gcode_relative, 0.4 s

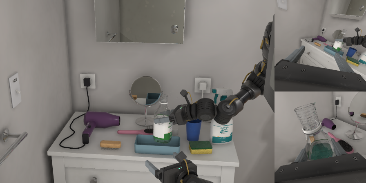R 482 -463 157, 90 -27 -34, -29 -96 0, 68. L 452 -96 166, 57 -82 -4, -82 -57 0, 100. Camera 412 950 800, 11 -93 -35, -99 -12 0

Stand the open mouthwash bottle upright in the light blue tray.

T1 G91 G1 X0.0 Y0.2 Z-30.5 A0.0 B0.0 C0.0 S65.1
